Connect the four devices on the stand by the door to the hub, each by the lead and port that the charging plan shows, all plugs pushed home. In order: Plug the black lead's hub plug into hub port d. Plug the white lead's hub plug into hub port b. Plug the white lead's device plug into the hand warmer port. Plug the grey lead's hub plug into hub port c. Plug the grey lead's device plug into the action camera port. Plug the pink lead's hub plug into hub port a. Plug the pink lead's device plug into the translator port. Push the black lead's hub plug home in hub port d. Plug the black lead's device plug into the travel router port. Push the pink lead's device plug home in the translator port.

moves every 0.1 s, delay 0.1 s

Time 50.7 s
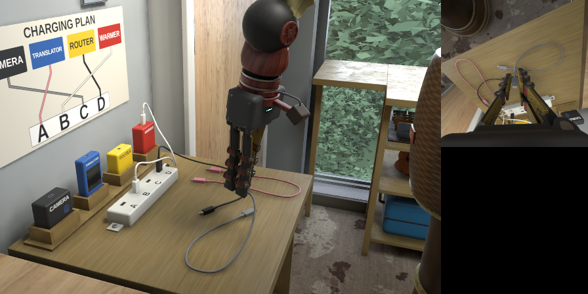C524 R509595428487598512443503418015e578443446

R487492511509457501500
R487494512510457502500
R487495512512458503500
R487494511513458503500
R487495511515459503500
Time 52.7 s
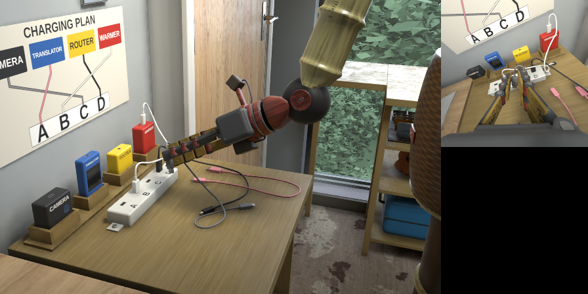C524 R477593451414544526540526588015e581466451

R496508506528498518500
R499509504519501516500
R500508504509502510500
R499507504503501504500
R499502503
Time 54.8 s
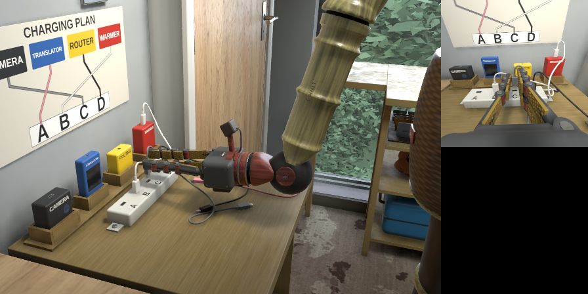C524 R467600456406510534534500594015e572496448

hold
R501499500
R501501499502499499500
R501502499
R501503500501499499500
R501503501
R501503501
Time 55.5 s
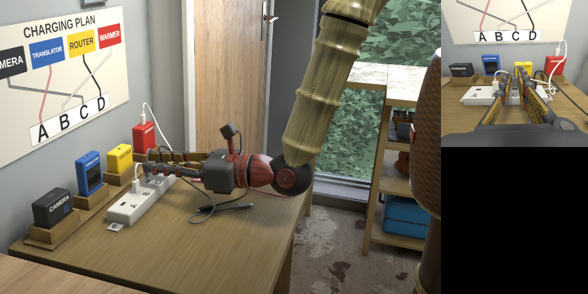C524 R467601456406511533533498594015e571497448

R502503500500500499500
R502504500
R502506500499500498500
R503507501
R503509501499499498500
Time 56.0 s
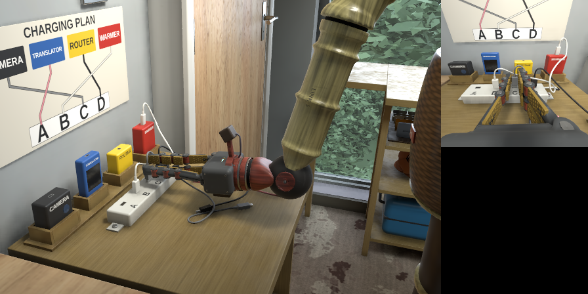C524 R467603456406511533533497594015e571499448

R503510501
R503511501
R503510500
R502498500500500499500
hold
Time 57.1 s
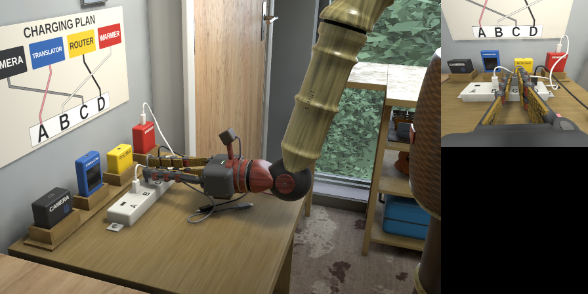C524 R467605456406512533533497595015e571500448

R503499500500500499500
hold
hold
hold
R504496500500499498500
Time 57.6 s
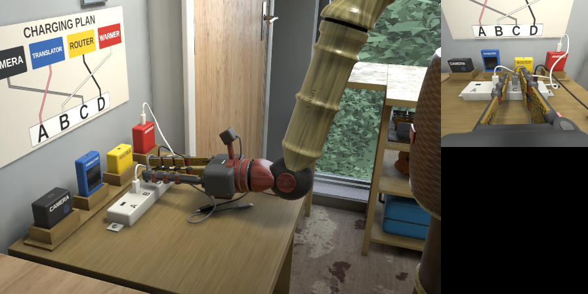C524 R467605456406513533532497595026e571499447

R512493497502497494500
R517490495503494487500
R518490495505493479500
R518491496506492473503
R518492495506492469500
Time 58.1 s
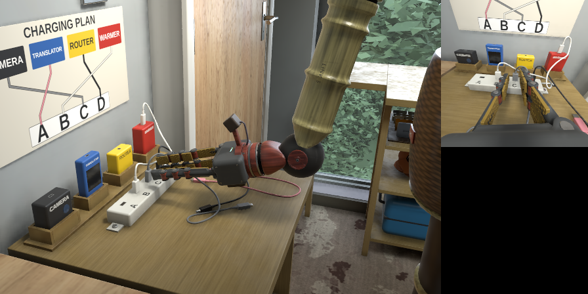C524 R473602454408529527524487596026e574484449

R519493495504493468505
R519494495503494468500
R519495495502495470506
R518495494501496473500
R518496494500497477500
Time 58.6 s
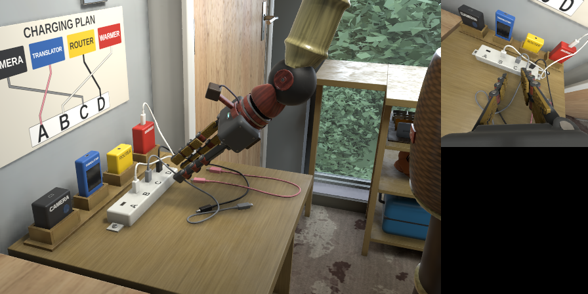C524 R483600451434573520500473596032e575456452

R518496494500498480500
R519497495500498482503
R520497495499498484500
R521499495499499486500
R523500494499499487500
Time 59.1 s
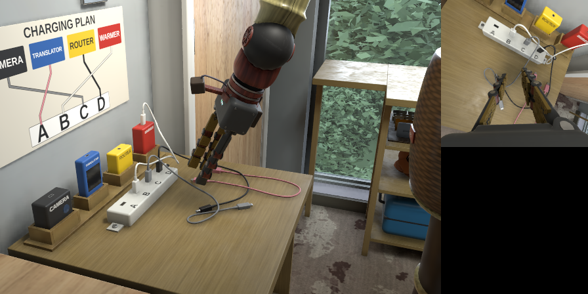C524 R492599448460590518487475596035e565442450

R524502494499499487500
R524504493499499486500
R523508494498499485500
R520512495497500483500
R515513496496502483500
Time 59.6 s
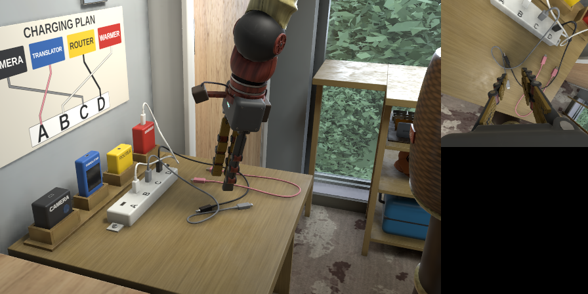C524 R503600444483597516480481596035e562440448

R510513496496503484500
R506510498497503487500
R503506499
R502502500
R502499500499500500500
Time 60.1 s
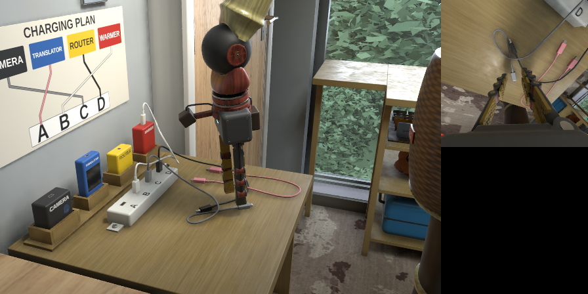C524 R509607442510599511480491598035e556448450

hold
hold
hold
R501499501
R501499501500500501489
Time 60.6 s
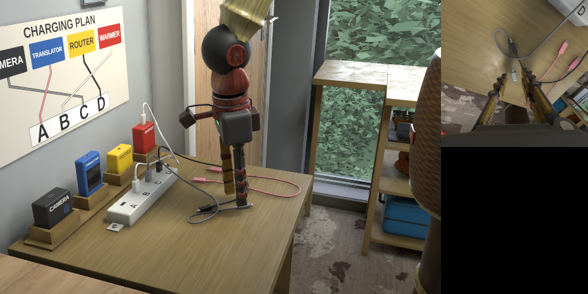C524 R509607442510599510480492598035e555448450

R500503501500501501500
R499508501500502502500
R499510501
R499508500
R500504500
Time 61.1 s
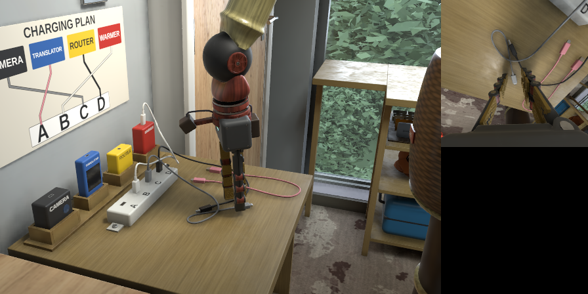C524 R508611442509599510482492598031e554451450

R502502501
R502501501
hold
hold
R502501501500500499476
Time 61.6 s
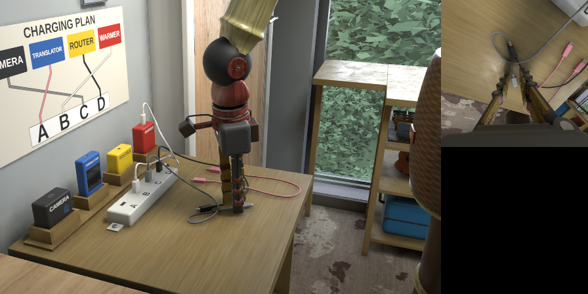C524 R508612442508599510482491598024e554452449

hold
hold
R502500501500500500500
hold
hold
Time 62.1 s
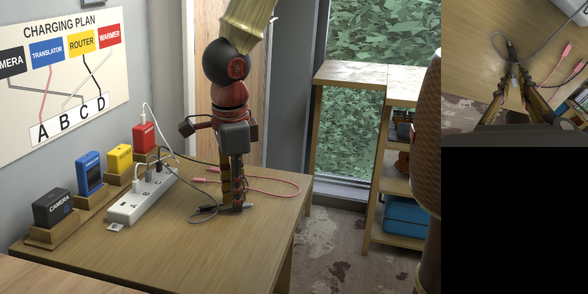C524 R508612442508599511482491598020e554452449

hold
hold
hold
hold
R498492490501497507500
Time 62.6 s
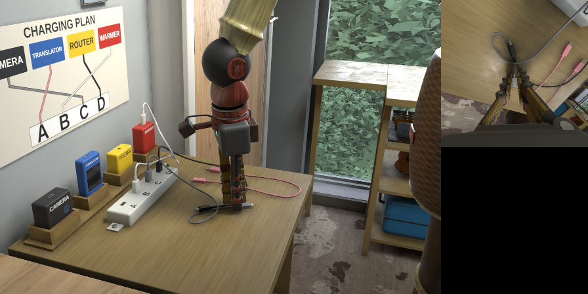C524 R508612442508599511482491598012e554452449

R493483480502494515500
R486470471502492519500
R482463469502493519500
R473461473501495518500
R466463479500497517500
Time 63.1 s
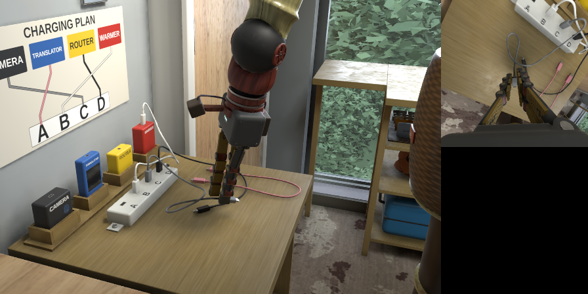C524 R500600429479597513475482595012e562442442

R459468485500499517500
R455472489500501517500
R456478493500502518500
R459482495500503519500
R463487497500503520500
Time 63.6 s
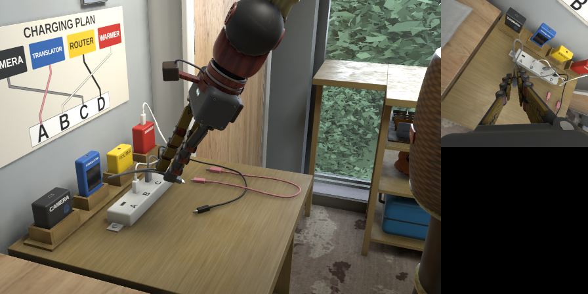C524 R477586423451586514482475595012e567439439

R464488498499504522500e494523492
R461490498498506526500
R456491497497507530500
R454495496495509533500
R453497496494510534500
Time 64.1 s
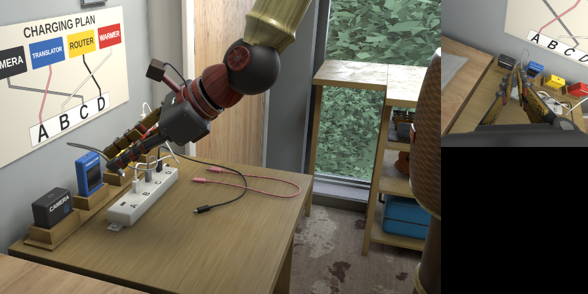C524 R455582421420557519504474597012e565452435

R457501497493511531500
R462505497492511528500
R472509498493509524500
R483514500494507519500
R492512501496505511500
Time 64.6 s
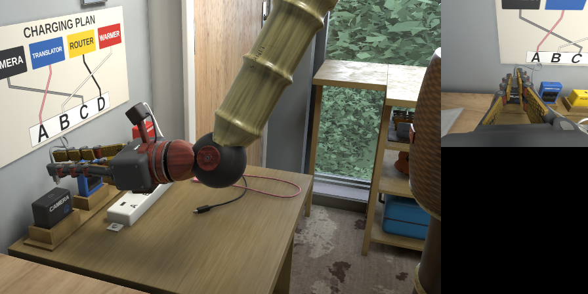C524 R433585418406517531531496595012e557487428

R499506502
R502500502
R503499503500500500500
hold
hold
